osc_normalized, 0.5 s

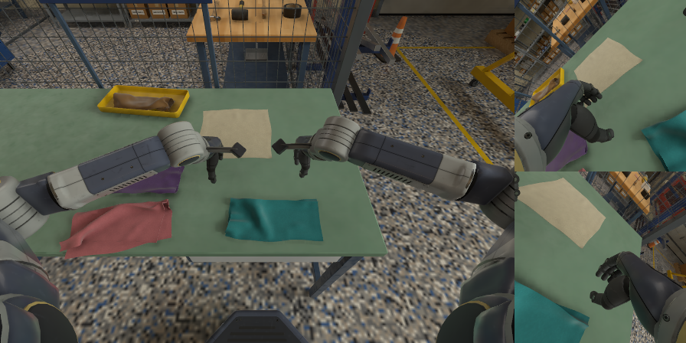R 522 -126 940, -4 0 -100, 100 7 -4, 32, tips 15 23 124, 21 70 125, 4 70 125, -12 71 121, -28 72 109. L 521 117 941, 0 0 -100, -100 7 0, 69, tips 15 -5 124, 21 -89 125, 4 -89 125, -13 -89 122, -27 -89 109. Base. Head 0 52. Camera 110 0 1453, 61 0 -79, 0 -100 0

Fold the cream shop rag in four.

[-0.001, 0.009, 0.002, 0.000, 0.000, 0.000, 0.34, 0.000, 0.000, 0.000, 0.000, 0.000, 0.000, 0.000, 0.000, 0.000, 0.000, 0.000, 0.000, 0.000, 0.000, 0.000, -0.001, 0.010, 0.001, 0.000, 0.000, 0.000, -0.44, 0.000, 0.000, 0.000, 0.000, 0.000, 0.000, 0.000, 0.000, 0.000, 0.000, 0.000, 0.000, 0.000, 0.000, 0.000, 0.532, 0.287, 0.000, 0.000, 0.000]
